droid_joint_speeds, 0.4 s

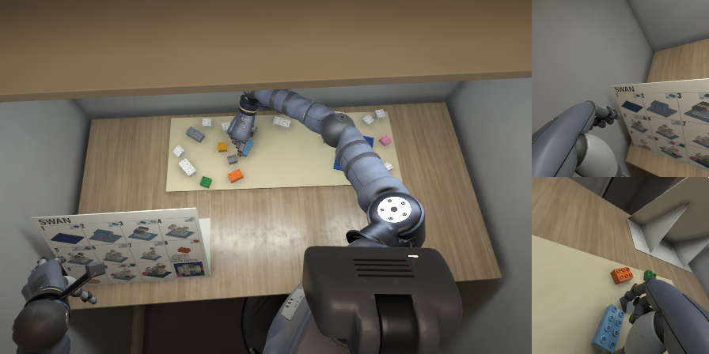R joints 60 35 -62 45 -78 88 76, 577 -285 45, 0 0 -100, -30 96 0, 50, tips 15 2 124, 15 91 125, 6 44 74, -10 40 66, -22 39 60. L joints 60 65 -34 119 66 -94 41, 503 314 340, 0 0 -100, -100 0 0, 96, tips 15 12 123, 21 -106 124, 4 -106 125, -13 -107 122, -28 -104 102. Torso joints 737. Camera 167 85 1098, 24 -29 -93, -74 -68 2

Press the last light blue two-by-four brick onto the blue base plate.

[-0.02, -0.05, -0.01, -0.11, -0.01, -0.03, -0.08, 0.73, -0.001, 0.023, 0.000, 0.000, -0.027, 0.000, 0.000, 0.000, 0.000, 0.000, 0.000, 0.000, 0.000, 0.000, 0.000, 0.00, 0.00, 0.00, 0.00, 0.00, 0.00, 0.00, 0.00, 0.000, 0.000, 0.000, 0.000, 0.000, 0.000, 0.000, 0.000, 0.000, 0.000, 0.000, 0.000, 0.000, 0.000, 0.000, 0.000]
